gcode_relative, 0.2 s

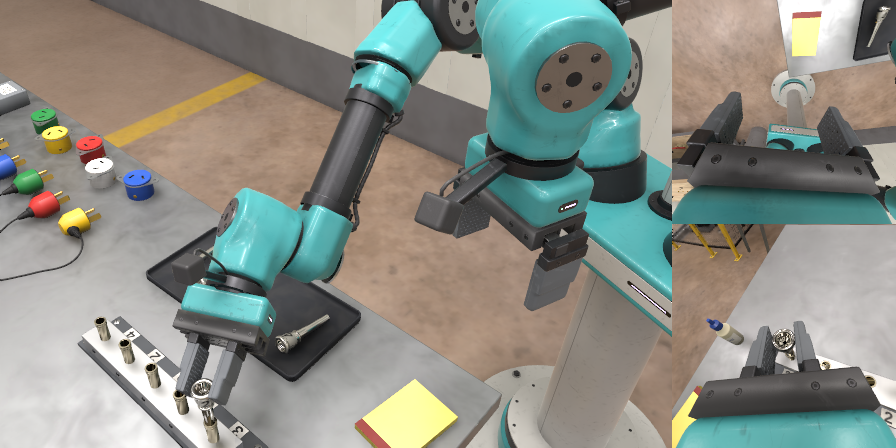R 875 103 121, 61 66 -43, 74 -68 0, 26. L 613 230 305, 0 0 -100, 0 -100 0, 94. Camera 940 533 681, -36 -69 -63, -89 46 0

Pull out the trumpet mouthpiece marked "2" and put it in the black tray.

T1 G91 G1 X0.1 Y0.0 Z8.0 A0.0 B0.0 C0.0 S14.8
